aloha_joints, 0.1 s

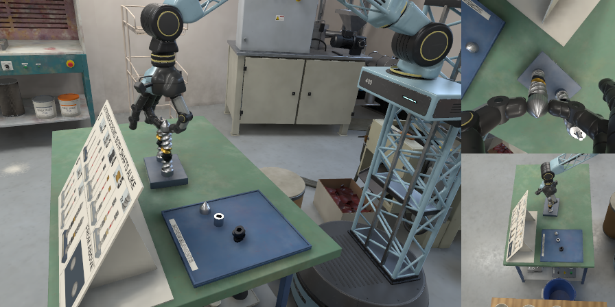R joints 7 58 25 67 -24 61 64, 903 88 173, -1 0 -100, 71 -71 -1, 26, tips 0 -26 159, 30 96 176, 0 22 160, -30 95 176. Torso joints 631. Camera 948 927 532, -24 -86 -46, -97 24 6
[0.121, 1.010, 0.433, 1.162, -0.414, 1.060, 1.118, 0.17, 0.000, -0.026, 0.159, 0.030, 0.096, 0.176, 0.000, 0.022, 0.160, -0.030, 0.095, 0.176, 0.631]

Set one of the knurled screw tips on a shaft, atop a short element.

[0.120, 1.011, 0.433, 1.161, -0.414, 1.061, 1.118, 0.68, 0.000, -0.077, 0.180, 0.030, 0.119, 0.162, 0.000, 0.070, 0.181, -0.030, 0.117, 0.163, 0.631]
